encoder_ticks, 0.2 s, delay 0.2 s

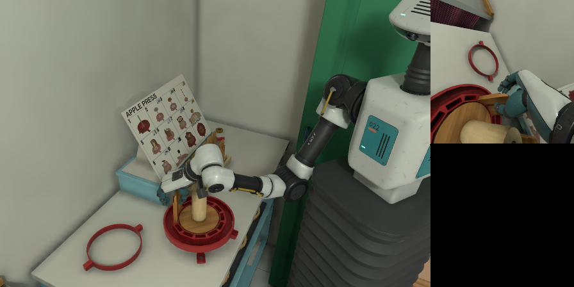R joints 21 2 98 -24 -86 14, 519 -334 995, -8 -22 -97, 91 -41 2, 27, tips 15 26 124, 23 68 125, 7 68 125, -9 40 64, -21 38 58. Torso joints 453. Base. Camera 769 409 1727, -39 -74 -55, -89 45 3
2287,2065,3161,1774,1067,2206,27,15,26,124,23,68,125,7,68,125,-9,40,64,-21,38,58,453,0,0,2048

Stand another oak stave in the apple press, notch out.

2294,2064,3170,1773,1053,2199,26,15,26,124,23,68,125,7,68,125,-10,40,66,-21,39,59,453,0,0,2048
